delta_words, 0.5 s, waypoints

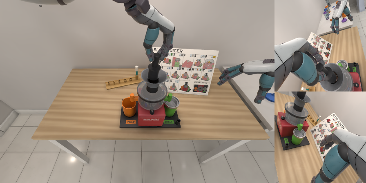R 432 367 341, 0 100 -1, -65 0 76, 119, tips 22 -14 152, 34 129 153, 9 130 154. L 71 240 397, 0 100 0, -87 0 -50, 17, tips 21 -39 152, 34 -77 154, 9 -77 154. Base. Head 0 48. Camera 642, 0 74 67, 100 0 0

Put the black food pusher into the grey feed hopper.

R right 0t500500500i500500500m500500500 L down 18 away 1 tipaway 1 tipright 3 close 14t502489497i499506498m500504499 B500500500 E500500
